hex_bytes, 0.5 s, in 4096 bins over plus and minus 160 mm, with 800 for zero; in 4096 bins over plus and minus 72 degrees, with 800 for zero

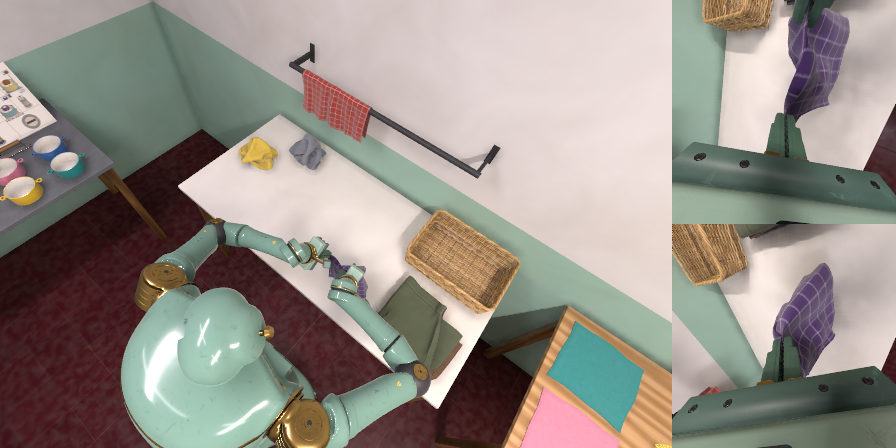R 129 1088 446, 27 76 59, -49 64 -59, 3. L 31 1091 523, 52 77 37, -50 63 -60, 2. Base. Camera 1288, 5 86 51, 100 -6 0

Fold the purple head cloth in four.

7EE8197AE7E880380DF6E80F81E7AD7E07FF7FBF81800800800
